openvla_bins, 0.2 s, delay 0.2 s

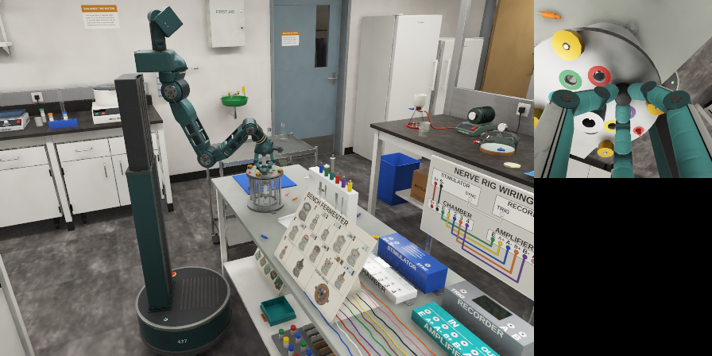R -12 -36 1836, 2 93 37, -87 20 -45, 13, tips 0 -15 151, 13 8 152, -12 7 151. Base. Camera 875, -2 -92 -38

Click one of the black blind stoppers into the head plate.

128 128 128 128 128 128 31 128 126 128 129 129 128 127 129 128 128 128 128
